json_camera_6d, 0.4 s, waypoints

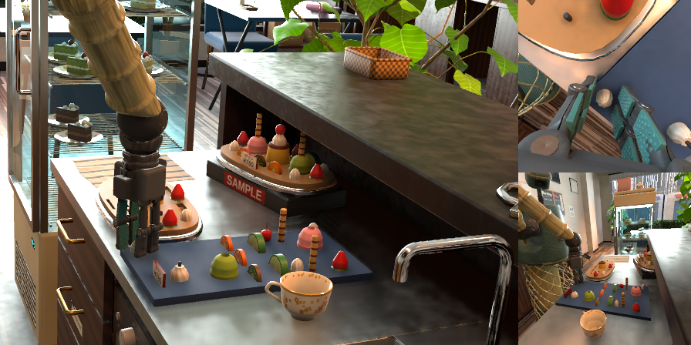R -219 123 1554, -8 95 32, 78 26 -57, 34. Base. Camera 657, 8 -95 -31
{"arm": {"position": [-0.219, 0.123, 1.554], "rotation": [0.624, -0.200, 0.755, 0.777, 0.258, -0.574], "gripper": 0.034}, "base": [0.000, 0.000, 0.000]}

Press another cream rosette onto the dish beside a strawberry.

{"arm": {"position": [-0.219, 0.123, 1.554], "rotation": [0.624, -0.201, 0.755, 0.777, 0.257, -0.574], "gripper": 0.004}, "base": [0.000, 0.000, 0.000]}
